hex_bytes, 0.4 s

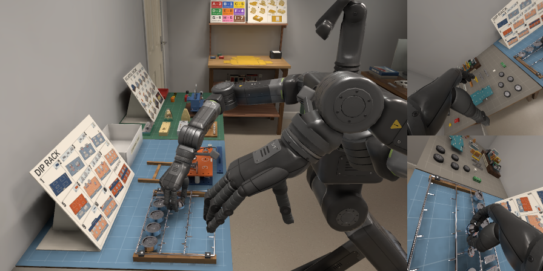R -83 629 839, 0 100 0, -53 0 -85, 28, tips 15 23 124, 24 67 125, 6 65 125, -10 43 56, -22 42 51. L 73 317 393, 0 100 0, 100 0 -3, 96, tips 15 12 123, 21 -106 124, 4 -106 125, -13 -107 122, -28 -104 102. Base. Camera 687, 0 42 91, 100 0 0

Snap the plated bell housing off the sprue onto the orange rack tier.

63248D6DC7FC7F8956DB67F47B58107FF81D7FB80382A8068008008008008008008067FF7FE800800800000800800800800800800800800800800800800800800800800800800
